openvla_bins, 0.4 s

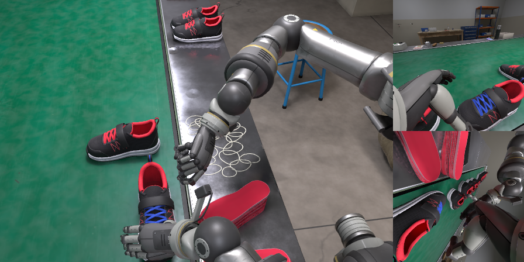R -47 83 820, -86 40 33, 16 80 -57, 25, tips 13 13 90, 14 65 92, 5 37 63, -8 34 56, -18 33 50. L -80 195 745, -8 15 99, 99 -11 10, 81, tips 13 21 98, 18 -100 98, 3 -101 99, -11 -101 96, -24 -98 78. Camera 788, 0 -72 -70

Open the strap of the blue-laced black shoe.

139 140 121 142 153 113 81 128 128 128 128 128 128 128 128 128 128 128 128 128 128 128 128 128 128 128 128 128 255 128 128 128 128 128 128 128 128 128 128 128 128 128 128 128
